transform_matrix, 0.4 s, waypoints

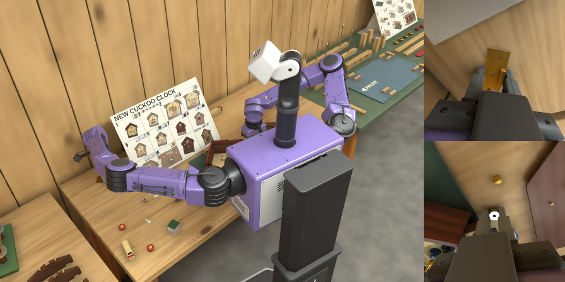R 403 -131 870, 0 0 -100, 0 -100 0, 17. L 583 467 862, -1 0 -100, -92 40 0, 35. Base. Camera -691 637 2031, 68 -35 -64, -50 -87 -5
right matrix: 1.000 0.001 0.000 0.403 0.001 -1.000 0.003 -0.131 0.000 -0.003 -1.000 0.870; gripper: 0.017
left matrix: -0.399 -0.917 -0.005 0.583 -0.917 0.399 -0.001 0.467 0.003 0.004 -1.000 0.862; gripper: 0.035
base: 0.000 0.000 0.000

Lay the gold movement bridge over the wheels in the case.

right matrix: 1.000 0.001 0.001 0.404 0.001 -1.000 0.003 -0.131 0.001 -0.003 -1.000 0.888; gripper: 0.000
left matrix: -0.399 -0.917 -0.007 0.583 -0.917 0.399 -0.001 0.468 0.003 0.006 -1.000 0.879; gripper: 0.000
